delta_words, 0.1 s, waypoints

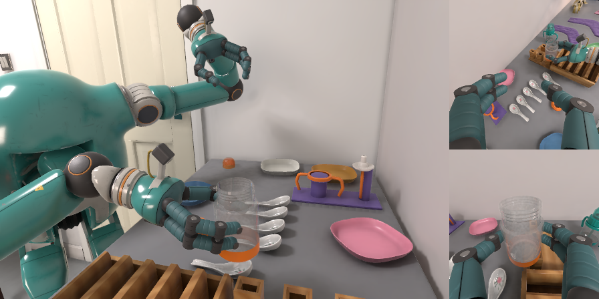R 2 201 331, 94 25 -24, -24 -1 -97, 55, tips 0 -38 145, 12 33 146, -12 34 147. L 11 7 608, 40 61 -68, -92 24 -32, 56, tips 0 37 146, 12 -36 146, -12 -36 146. Base. Camera 368, -1 28 96, 100 5 0

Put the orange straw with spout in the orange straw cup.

R right 0 close 14t500534490i500472492m500473492 L right 6 down 5 near 13 tipleft 4 open 1t500500500i500500500m500500500 B500500500
